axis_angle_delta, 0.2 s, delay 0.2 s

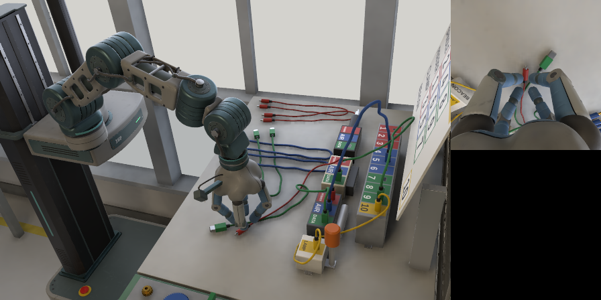R 656 -231 901, 1 2 -100, -31 95 2, 21, tips 0 -20 158, 21 0 158, 0 20 157, -21 0 157. Base. Camera 983 -901 1634, -37 72 -59, 92 38 -12

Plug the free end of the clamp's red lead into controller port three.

position: 0.1 -0.2 -0.8; rotation: 0.64 -0.38 -0.67 6.1; gripper: 0.7; thumb: 0.0 0.7 -0.2; index: -0.8 0.0 -0.3; middle: 0.0 -0.9 -0.3; ring: 0.8 0.0 -0.3
base: 0.0 0.0 0.0
